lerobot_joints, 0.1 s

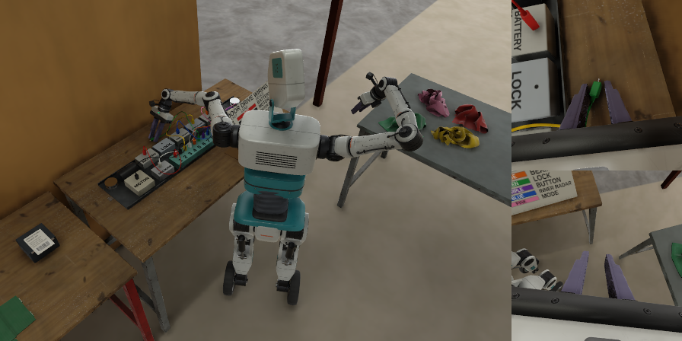R joints 31 128 -12 117 140 -66 -22, 369 -354 337, 41 29 -87, 57 -82 -1, 31. L joints 81 17 106 52 54 70 88, 336 693 13, -46 30 -84, 54 84 0, 30. Torso joints 376. Base. Camera -1241 -21 1496, 69 6 -72, 13 -99 5
{"right_j1.pos": 30.8, "right_j2.pos": 127.6, "right_j3.pos": -12.1, "right_j4.pos": 117.5, "right_j5.pos": 140.4, "right_j6.pos": -66.4, "right_j7.pos": -22.1, "right_grip.pos": 24, "left_j1.pos": 81.5, "left_j2.pos": 17.3, "left_j3.pos": 105.6, "left_j4.pos": 51.6, "left_j5.pos": 53.8, "left_j6.pos": 70.4, "left_j7.pos": 87.8, "left_grip.pos": 23, "t1.pos": 375.6, "forward.pos": 0.0, "left.pos": 0.0, "turn_left.pos": 0.0}

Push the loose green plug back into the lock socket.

{"right_j1.pos": 30.7, "right_j2.pos": 127.7, "right_j3.pos": -12.0, "right_j4.pos": 117.5, "right_j5.pos": 140.4, "right_j6.pos": -66.4, "right_j7.pos": -22.1, "right_grip.pos": 24, "left_j1.pos": 81.3, "left_j2.pos": 17.3, "left_j3.pos": 105.6, "left_j4.pos": 51.4, "left_j5.pos": 53.9, "left_j6.pos": 70.4, "left_j7.pos": 88.0, "left_grip.pos": 23, "t1.pos": 375.6, "forward.pos": 0.0, "left.pos": 0.0, "turn_left.pos": 0.0}
